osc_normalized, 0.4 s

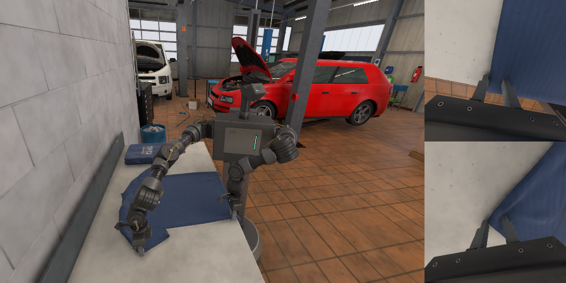R 669 -420 14, 0 0 -100, -95 -31 0, 30. L 411 -31 15, 0 0 -100, -95 -30 0, 30. Base. Camera 1236 -92 805, -91 -7 -40, -10 99 4

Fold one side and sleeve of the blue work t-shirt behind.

[-0.041, -0.012, 0.000, 0.010, -0.002, -0.001, 0.72, -0.036, -0.011, -0.001, -0.007, 0.002, -0.003, 0.72, 0.000, 0.000, 0.000]
